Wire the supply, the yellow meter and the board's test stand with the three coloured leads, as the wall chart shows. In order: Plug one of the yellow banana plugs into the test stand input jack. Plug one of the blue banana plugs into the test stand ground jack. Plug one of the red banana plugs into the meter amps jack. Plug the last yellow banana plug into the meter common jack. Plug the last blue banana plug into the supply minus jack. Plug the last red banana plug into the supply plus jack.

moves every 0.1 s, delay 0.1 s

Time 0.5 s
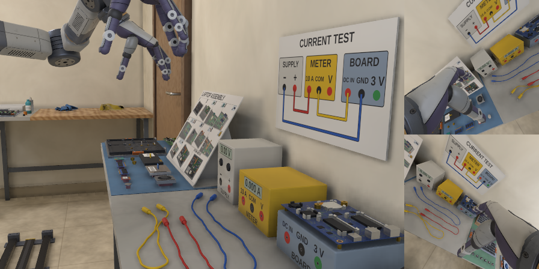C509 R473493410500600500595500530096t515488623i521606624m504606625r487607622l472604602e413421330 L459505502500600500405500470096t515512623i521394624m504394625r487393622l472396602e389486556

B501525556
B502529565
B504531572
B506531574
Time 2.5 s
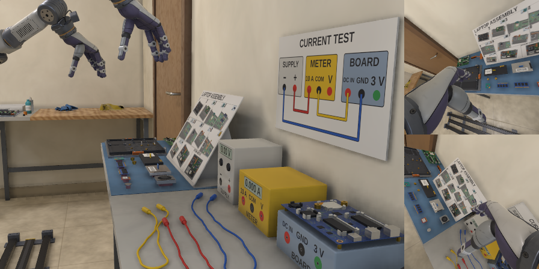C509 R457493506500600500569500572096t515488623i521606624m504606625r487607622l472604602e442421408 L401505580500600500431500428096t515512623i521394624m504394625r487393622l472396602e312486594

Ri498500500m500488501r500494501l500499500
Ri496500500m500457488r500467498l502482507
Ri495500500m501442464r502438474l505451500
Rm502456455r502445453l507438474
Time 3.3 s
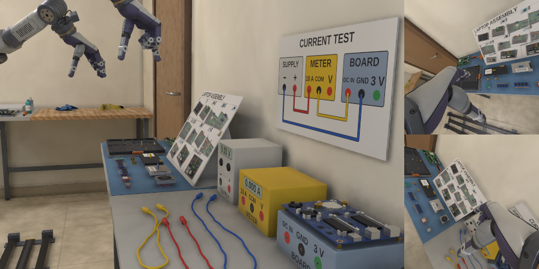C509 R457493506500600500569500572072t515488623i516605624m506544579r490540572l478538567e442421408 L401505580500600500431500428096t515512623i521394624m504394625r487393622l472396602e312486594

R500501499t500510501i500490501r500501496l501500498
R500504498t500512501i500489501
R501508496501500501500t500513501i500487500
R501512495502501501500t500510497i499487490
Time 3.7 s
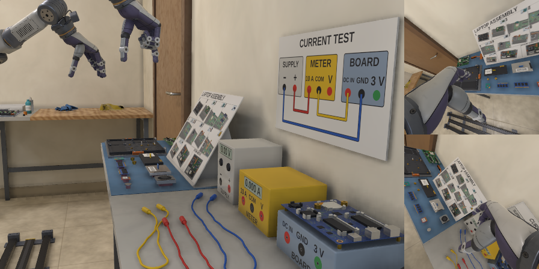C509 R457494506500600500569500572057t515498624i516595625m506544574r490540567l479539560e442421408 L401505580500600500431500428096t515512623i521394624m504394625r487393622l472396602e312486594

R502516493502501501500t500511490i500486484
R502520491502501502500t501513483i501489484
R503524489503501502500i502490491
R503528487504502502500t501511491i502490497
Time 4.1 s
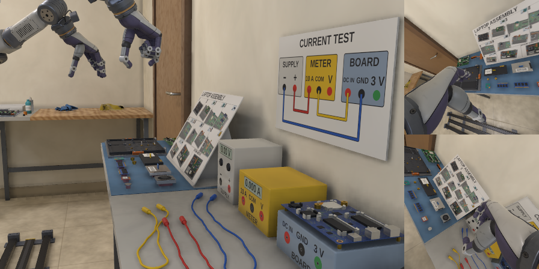C509 R458500503498600503570499571033t516513612i516578609m506544574r490540567l479539560e444424405 L401505580500600500431500428096t515512623i521394624m504394625r487393622l472396602e312486594

R504533484504502502500t500511497i501488500
R504538482504502503500t501510499i501490500
R504542481505503504500t501509499i500495500
R504546479505503504500i500497500
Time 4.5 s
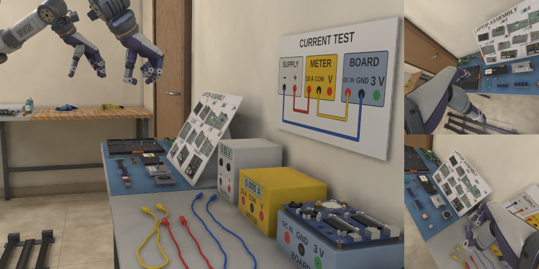C509 R459514497494599509572498569014t517525607i518565608m506544574r490540567l479539560e449434399 L401505580500600500431500428096t515512623i521394624m504394625r487393622l472396602e312486594

R505549477505503504500t500505500
R506552476506503503500t499499499i501494498r500500498l500501499
R506553475506503503500t500498500i500499500r500500499
R506553474506503503500t501502498i501496498e490561466
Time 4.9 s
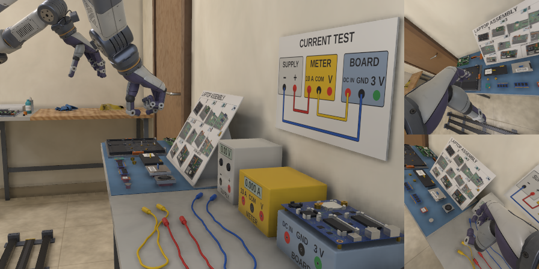C509 R461533488490598517575497566008t517530606i518561607m506544574r490540566l479539559e452453388 L401505580500600500431500428096t515512623i521394624m504394625r487393622l472396602e312486594

R506552475505503503500t502511496i502491496m500500497r500500497l500500498e489541476
R505552477505502503500t500502501i500502501m500500501r500500501l500500501e492523486
R504549478504502503500i499505502m500500501r500500501
R504546479504502503500
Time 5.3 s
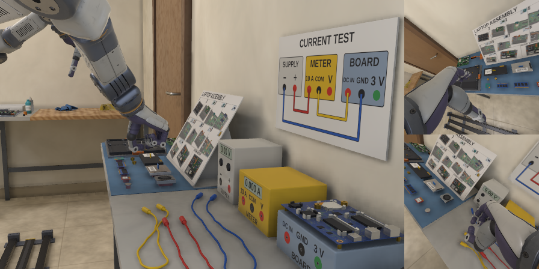C509 R463554479486596524577495563002t518535605i519558606m506544573r490540565l478539559e449471378 L401505580500600500431500428096t515512623i521394624m504394625r487393622l472396602e312486594

R504542480504502503500
R504538482503502503500
R503533486502502502500
R502529490502502501500
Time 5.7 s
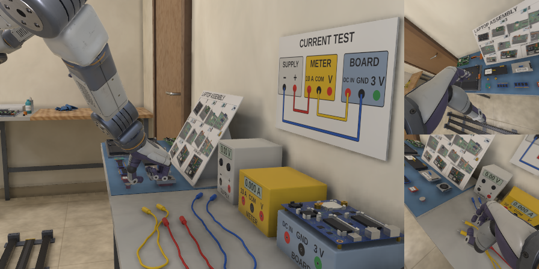C509 R465569472482594529579496561007t518531607i518563608m506544574r490540566l478539560e448477376 L401505580500600500431500428096t515512623i521394624m504394625r487393622l472396602e312486594

R501526493502501501500
R501521496502501501500
R501517498
R500512500
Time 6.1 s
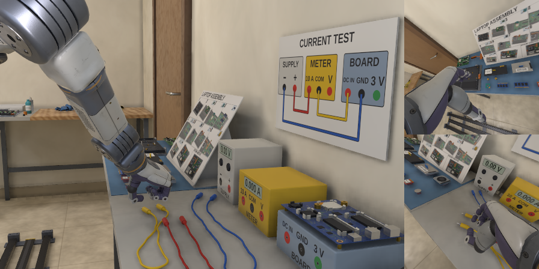C509 R465579470481593532580496559007t518531607i518563608m506544574r490540566l478539560e446485374 L401505580500600500431500428096t515512623i521394624m504394625r487393622l472396602e312486594

R500508501501500500500
hold
hold
hold
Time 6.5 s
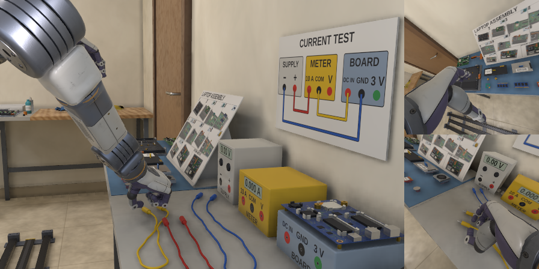C509 R465582470481593533580495559007t518531607i518563608m506544574r490540566l478539560e445490374 L401505580500600500431500428096t515512623i521394624m504394625r487393622l472396602e312486594

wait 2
R502501500497501498500
R503502501494501496500
R503503502491500494500
R503504502489500493500
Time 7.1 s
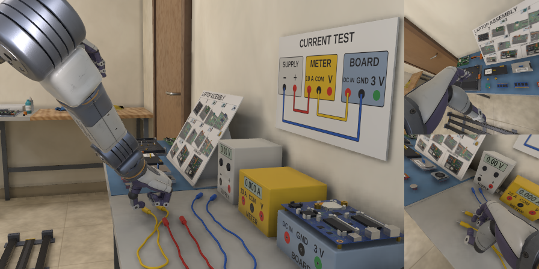C509 R466582470485595529581495559007t518531607i518563608m506544574r490540566l478539560e445491374 L401505580500600500431500428096t515512623i521394624m504394625r487393622l472396602e312486594

R503505502489500492500
R503505502491500493500
R501507501494500496500
R501508501497500498500
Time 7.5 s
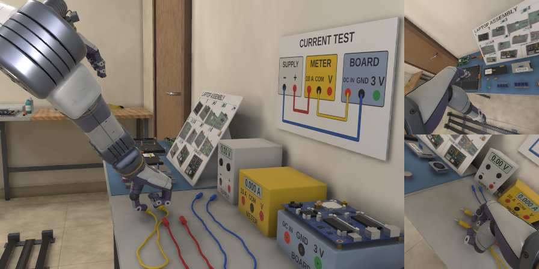C509 R467584470494599516580495559007t518531607i518563608m506544574r490540566l478539560e444496375 L401505580500600500431500428096t515512623i521394624m504394625r487393622l472396602e312486594

R500511500
R500511500
R500508499
hold
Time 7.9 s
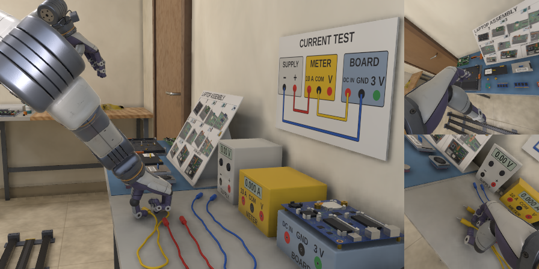C509 R467588470495599514580495560007t518532606i518563608m506544574r490540566l478539560e443501376 L401505580500600500431500428096t515512623i521394624m504394625r487393622l472396602e312486594

hold
Rt499504500i500495500
hold
Rt500504501i501495500
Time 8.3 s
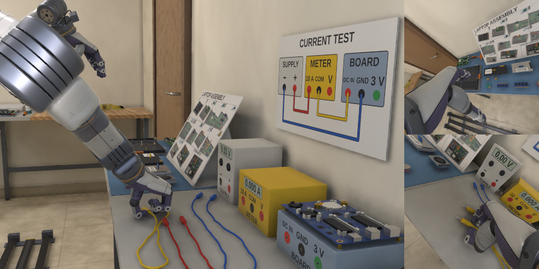C509 R467588470495599514580495560004t518533606i518561608m506544574r490540566l478539560e443501376 L400505580500600500431500428096t515512623i521394624m504394625r487393622l472396602e312486594

Rt500502501i501495500
Ri500495500
Rt500501501i500495500
Rt500501499i500496498r500500499l501500499
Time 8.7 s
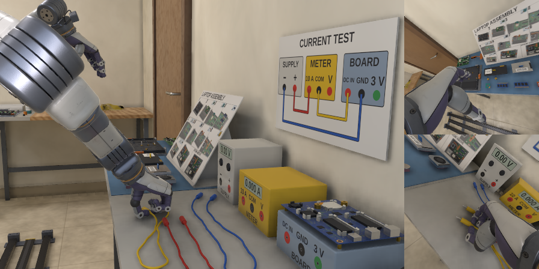C509 R467588470495599514580495560000t517536606i519556608m506544574r490540566l478539560e443501376 L400505580500600500431500428096t515512623i521394624m504394625r487393622l472396602e312486594

R500502500t502511493i503489492m500500497r500500497l501500498
Rt503519487i504482486l501500497
Rt503522486i505479484m500500497r500500497
R500499500500501500500t502518490i504483489m500500497r500500497l501500497
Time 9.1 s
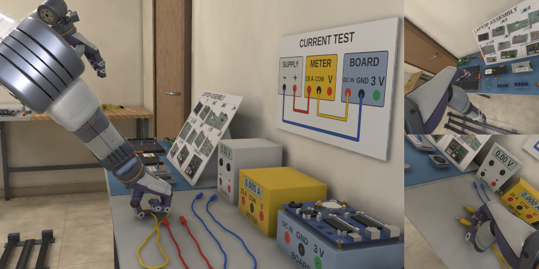C509 R468589470495599514580495560000t518538604i519553606m506544571r490540564l479539557e443501376 L401505580500600500431500428096t515512623i521394624m504394625r487393622l472396602e312486594

R500490500500502500500t502513493i503487492m500500497r500500497
R501481499500505500500t501510496i502490495m500500497r500500497l500500498
R503476496500508501500m500500497r500500497l500500498
R506478492501512502500i502489494m500500497l500500498
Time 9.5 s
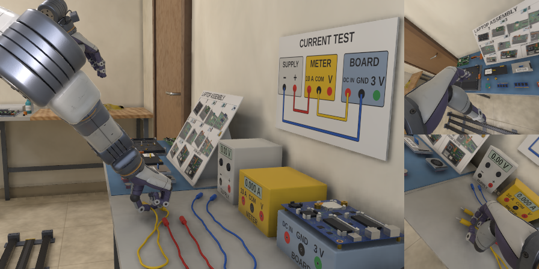C509 R468584470496599514583495556000t517538605i519553608m506544568r490540560l479540555e444499376 L401505580500600500431500428096t515512623i521394624m504394625r487393622l472396602e312486594

R511485486501516502500m500500497r500501497l500501498
R515490482501519502500
R516494479501520502500t502511494m500501498l500501498
R516494479502521502500
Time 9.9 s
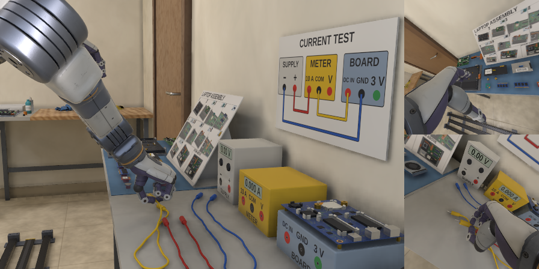C509 R472578464496599517593497536000t517538606i520553608m506544565r490541557l478541552e445491375 L401505580500600500431500428096t515512623i521394624m504394625r487393622l472396602e312486594

R516495478502521502500m500501498r500501499l500501499
R516494479501521502500
R517494479501521502500
R516495478501521502500i501489493r500502499
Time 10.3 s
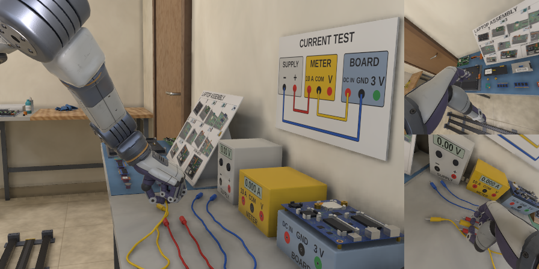C509 R479576456499598520600500509000t517538606i520553608m506545563r490542556l478542551e446485375 L401505580500600500431500428096t515512623i521394624m504394625r487393622l472396602e312486594

R516495478501521502500
R516495478501521502500
R517495479501521502500
R517497478501521503500
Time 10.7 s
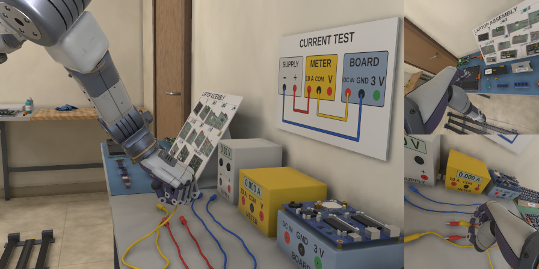C509 R485574448502598522598503480000t517538606i520553608m506545562r490543556l478542551e447479375 L401505580500600500431500428096t515512623i521394624m504394625r487393622l472396602e312486594

R517498478501521503500
R518499477501521502500
R518499477501521502500
R518500477501521502500
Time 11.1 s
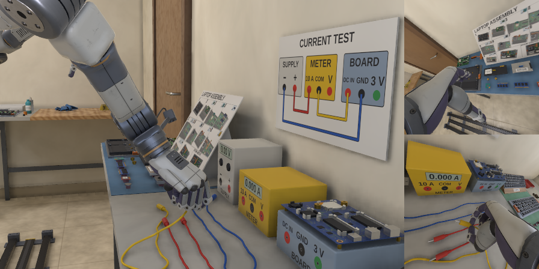C509 R492573439505597522588506453000t517538606i520553608m506545562r490543556l478542551e447477376 L401505580500600500431500428096t515512623i521394624m504394625r487393622l472396602e312486594

R519502476501521502500
R518503476501521502500
R518504476502521502500
R519504476502521502500
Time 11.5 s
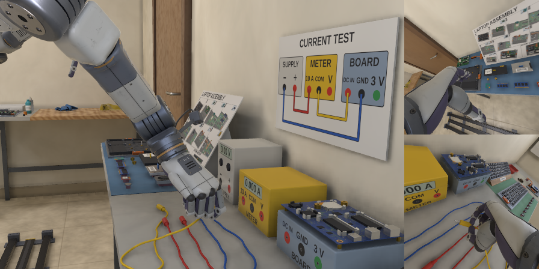C509 R500574430508597522571510430000t517538606i520553608m506545562r490543556l478542551e447478376 L401505580500600500431500428096t515512623i521394624m504394625r487393622l472396602e312486594

R519504476501521502500
R519503477501521502500
R518503477501521502500
R519504477501521502500
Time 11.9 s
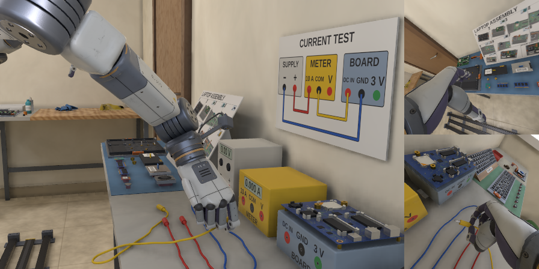C509 R508575421512597522548514413000t517538606i520553608m506545562r490543556l478542551e447482375 L401505580500600500431500428096t515512623i521394624m504394625r487393622l472396602e312486594

R519508480501520502500
R518511487501518502500
R515514494501515502500
R512513500500511501500
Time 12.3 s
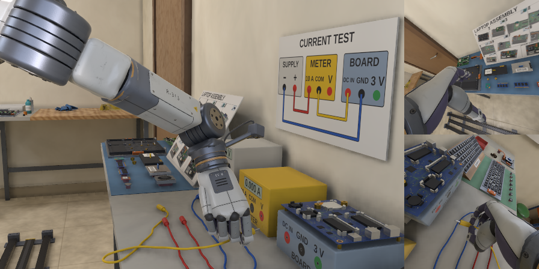C509 R515579414514597520523516404000t517538606i520553608m506545562r490543556l478542551e446493377 L401505580500600500431500428096t515512623i521394624m504394625r487393622l472396602e312486594

R507509502
hold
hold
hold
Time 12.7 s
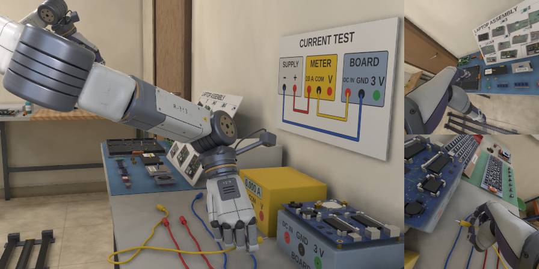C509 R518582414515597519516516403000t517538606i520553608m506545562r490543556l478542551e446502380 L401505580500600500431500428096t515512623i521394624m504394625r487393622l472396602e312486594

hold
hold
R504499501500502503500
R508498502499504506500
R512497504498506508500
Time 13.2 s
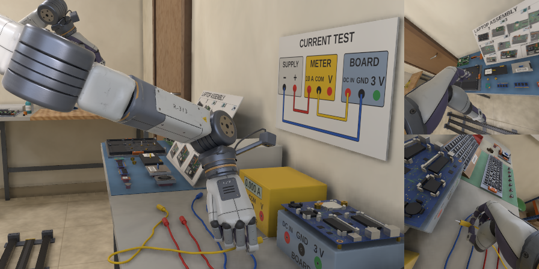C509 R518581414514597518516516403000t517538606i520553608m506545562r490543556l478542551e447503381 L401505580500600500431500428096t515512623i521394624m504394625r487393622l472396602e312486594

R513497504497506509500
R511498504498505508500
R508499503498504505500
R506499502499502502500
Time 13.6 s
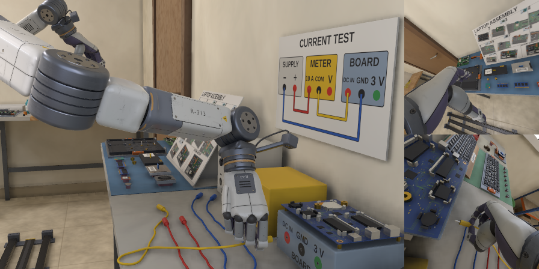C509 R522580416504599515506515401000t517538606i520553608m506545562r490543556l478542551e450510390 L401505580500600500431500428096t515512623i521394624m504394625r487393622l472396602e312486594

R506499502
R506500502
R506500502
R506500502
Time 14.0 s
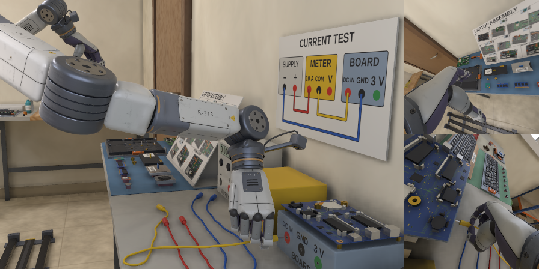C509 R524580416502599514504514401000t517538606i520553608m506545562r490543556l478542551e452512394 L401505580500600500431500428096t515512623i521394624m504394625r487393622l472396602e312486594

R506500502
R507500502
R509499502
R510499503
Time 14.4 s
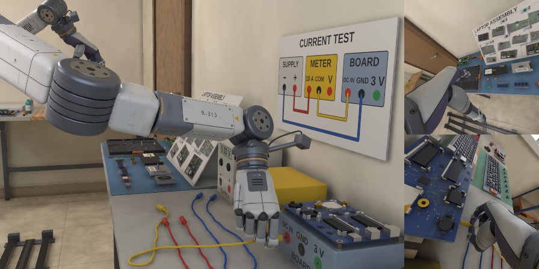C509 R527580417502599514504514401000t517538606i520553608m506545562r490543556l478542551e453513397 L401505580500600500431500428096t515512623i521394624m504394625r487393622l472396602e312486594

R511498504t503514492i501487491
R512498505t504516490i502484489
R513497505t504518489i503482487
R511497504t505521486i504480484
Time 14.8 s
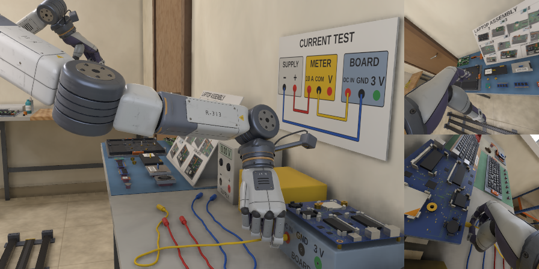C509 R529580418502599514504514401000t515538606i520553608m506545562r490543556l478542551e454513401 L400505580500600500431500428096t515512623i521394624m504394625r487393622l472396602e312486594

Rt507523484i505478482
Rt508524483i506476480
hold
hold
R505499502
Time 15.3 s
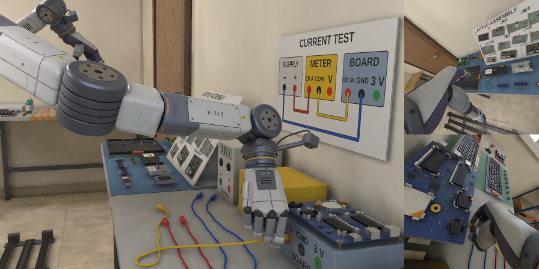C509 R530580418502599514504514401000t513540606i519554609m506545562r490543556l478542551e454513402 L400505579500600500431500428096t515512623i521394624m504394625r487393622l472396602e312486594

R502499501
R500500501
R499500500
Rt506517489i504483486m500500502r499499502l500499501
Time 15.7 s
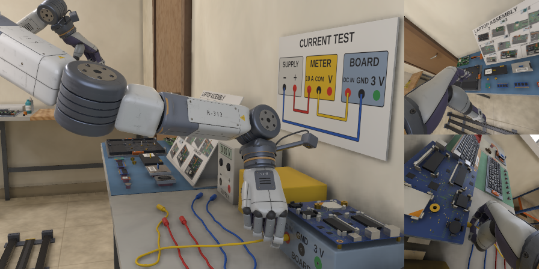C509 R530580418503599514504514401000t514540606i519553609m506545562r490543556l478542551e454513401 L400505580500600500431500428096t515512623i521394624m504394625r487393622l472396602e312486594

Rt504503497i501497495m500499507r500499503l500499503
Rt503493500i499509499m500500507r500497508l501497506
Rt503491501i499511500m500499509r500499505l501498507
Rt503490501i499510500
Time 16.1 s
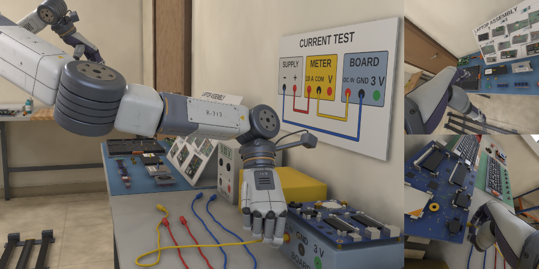C509 R530580418502599514504514401000t515537606i519557607m507544569r490541561l478539555e454513400 L400505580500600500431500428096t515512623i521394624m504394625r487393622l472396602e312486594

Ri499504500r500500502
Rt501499500m500500502r500500502
Rt500501499i500499500r500500502
Rr500500502
R500499500t499501500
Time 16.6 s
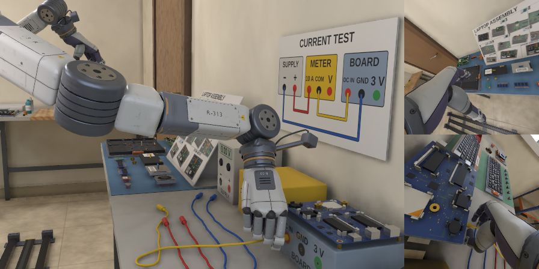C509 R530580418503599514504514401010t518529607i518564607m507543574r490541564l479539559e454513400 L401505580500600500431500428096t515512623i521394624m504394625r487393622l472396602e312486594

R498491499r500499501
R496482500500499500500
R493479507500496499500
R489483518499492499500
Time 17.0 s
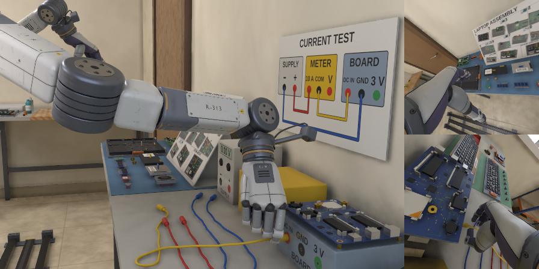C509 R529576418503599514505514401008t517531607i518564607m507543574r490540566l479539559e454512398 L401505580500600500431500428096t515512623i521394624m504394625r487393622l472396602e312486594

R485489532499486498500
R482495541499483498500
R480497547499480497500e499501498
R480498547498480497500e500502502
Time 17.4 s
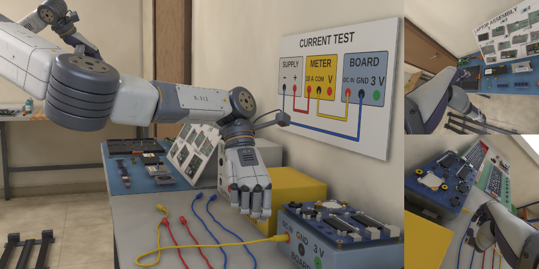C509 R523572431503599513524512404008t517531607i518564607m507543575r490540566l479539559e452511395 L401505580500600500431500428096t515512623i521394624m504394625r487393622l472396602e312486594

R480497548499480496500
R479499550499480496500
R479500551499480497500
R479501552499480497500
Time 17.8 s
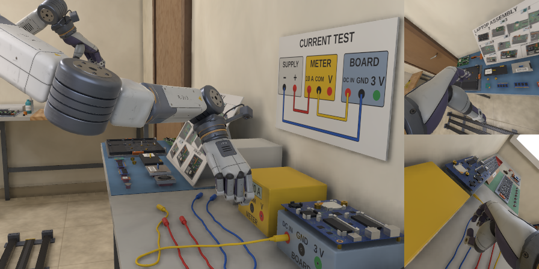C509 R514571450505599512550508414008t517531607i518564607m507543575r490540566l479539559e452512397 L401505580500600500431500428096t515512623i521394624m504394625r487393622l472396602e312486594

R479501553499480497500
R478502554498480496500
R478503555498480496500e503513525
R479504554499481497500e503512527
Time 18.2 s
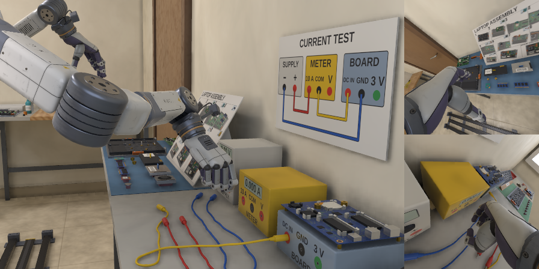C509 R506571470506599511572503430008t517531607i518564607m507543575r490540566l479539559e453518404 L401505580500600500431500428096t515512623i521394624m504394625r487393622l472396602e312486594

R479504555499481497500e502512529
R479505554499481497500e500513530
R481510548499482497500e498512527
R485515539499484497500e497510521
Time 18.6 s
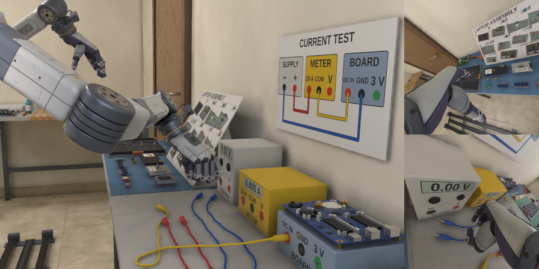C509 R497573492508599511587499451008t517531607i518564607m507543575r490540566l479539559e453523416 L401505580500600500431500428096t515512623i521394624m504394625r487393622l472396602e312486594

R491520524499487498500
R496521510500491498500
R499515501
hold
